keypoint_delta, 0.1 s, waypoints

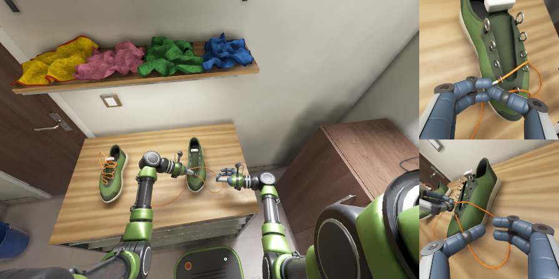R 52 824 399, -67 50 55, 74 42 52, 10, tips 0 -14 130, 12 13 131, -12 13 131. L -116 830 410, 31 89 32, 92 -19 -35, 0, tips 0 5 128, 12 -4 131, -12 -3 130. Base. Camera 1785, 0 80 60, 100 0 0

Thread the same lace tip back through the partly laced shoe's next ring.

R500499500498501498505504502t500500500i500500500m500500500 L468491490504499499496500503t500498499i500503498m500502499 B501500500
